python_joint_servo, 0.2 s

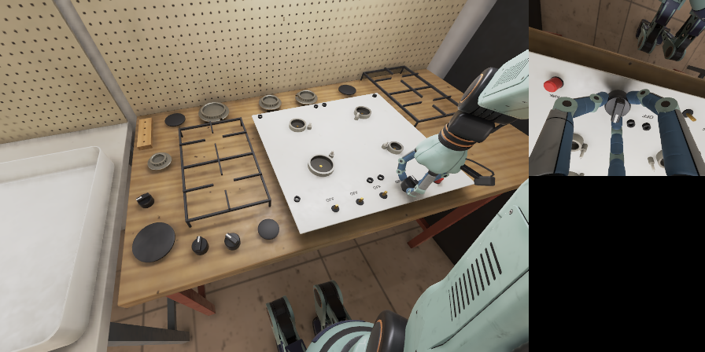R joints 48 1 116 12 55 -130, 262 -273 893, 1 1 -100, 26 96 1, 29, tips 0 -21 145, 20 12 145, -20 12 145. Torso joints 109. Base. Head -17 53. Camera 65 188 1349, 58 -18 -79, -30 -96 0
arm.servo_j([0.846, 0.017, 2.030, 0.211, 0.963, -2.261])
arm.gripper.move(0.029)
arm.move_thumb(0.000, -0.021, 0.145)
arm.move_index(0.020, 0.012, 0.145)
arm.move_middle(-0.020, 0.012, 0.145)
torso.move(0.109)
base.move(0.000, 0.000, 0.000)
head.move(-0.300, 0.918)

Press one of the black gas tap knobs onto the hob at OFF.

arm.servo_j([0.841, 0.022, 2.031, 0.206, 0.959, -2.256])
arm.gripper.move(0.015)
arm.move_thumb(0.000, 0.010, 0.126)
arm.move_index(-0.019, -0.011, 0.112)
arm.move_middle(0.019, -0.011, 0.113)
